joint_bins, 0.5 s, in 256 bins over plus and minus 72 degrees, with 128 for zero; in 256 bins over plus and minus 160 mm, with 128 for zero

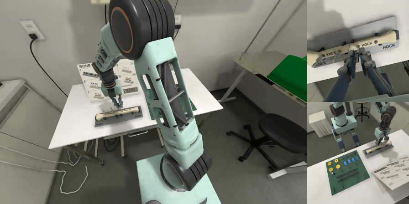R joints -21 29 9 102 -6 51 33, 463 227 886, 0 -1 -100, -1 -100 1, 12. Torso joints 289. Base. Camera -5 115 1421, 62 -16 -76, -26 -97 0

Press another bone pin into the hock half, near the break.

132 128 130 131 131 123 124 0 128 128 128 128
